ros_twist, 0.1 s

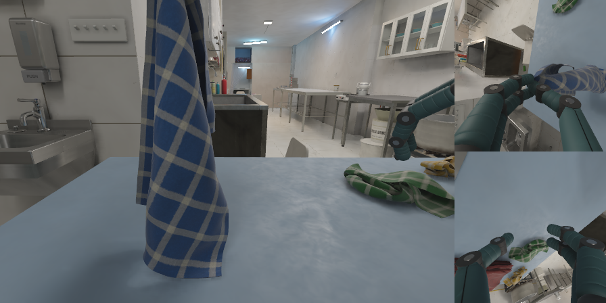R 453 -254 1001, 49 0 -87, 63 69 35, 50, tips 0 -34 145, 12 33 146, -12 33 147. L 557 83 1288, 70 -27 -66, -70 -10 -71, 0, tips 0 5 144, 12 -2 146, -12 1 145. Base. Head 0 17. Camera 202 0 1091, 95 0 -30, 0 -100 0

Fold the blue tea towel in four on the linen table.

right_twist: {linear: {x: 0.000, y: 0.000, z: 0.000}, angular: {x: 0.00, y: 0.00, z: 0.00}}
right_gripper: {position: 0.051}
right_thumb: {thumb_x: 0.000, thumb_y: 0.000, thumb_z: 0.000}
right_index: {index_x: 0.000, index_y: 0.000, index_z: 0.000}
right_middle: {middle_x: 0.000, middle_y: 0.000, middle_z: 0.000}
left_twist: {linear: {x: 0.000, y: 0.000, z: 0.000}, angular: {x: 0.00, y: 0.00, z: 0.00}}
left_gripper: {position: 0.000}
left_thumb: {thumb_x: 0.000, thumb_y: 0.000, thumb_z: 0.000}
left_index: {index_x: 0.000, index_y: 0.000, index_z: 0.000}
left_middle: {middle_x: 0.000, middle_y: 0.000, middle_z: 0.000}
cmd_vel: {linear: {x: 0.000, y: 0.000}, angular: {z: 0.00}}
head: {pan: 0.00, tilt: 0.00}
